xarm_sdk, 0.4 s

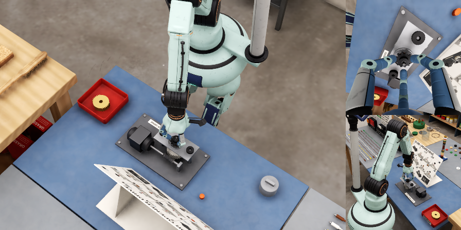R 344 161 127, 1 1 -100, 100 0 1, 36, tips 0 -26 147, 23 13 147, -22 13 147. Base. Camera 1095 720 1711, -43 -33 -84, -60 80 0
arm.set_servo_cartesian([344.4, 160.5, 126.7, 179.5, -0.5, 89.9])
arm.set_gripper_position(214)
arm.move_thumb(0.0, -26.0, 147.0)
arm.move_index(22.6, 12.8, 146.7)
arm.move_middle(-22.0, 13.2, 146.9)
base.move(0.0, 0.0, 0.0)

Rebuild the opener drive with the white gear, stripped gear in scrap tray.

arm.set_servo_cartesian([363.0, 201.0, 159.6, 179.6, -0.4, 89.9])
arm.set_gripper_position(156)
arm.move_thumb(0.0, -21.0, 145.4)
arm.move_index(17.1, 9.8, 144.7)
arm.move_middle(-16.6, 9.7, 144.9)
base.move(-0.2, -0.1, 0.0)
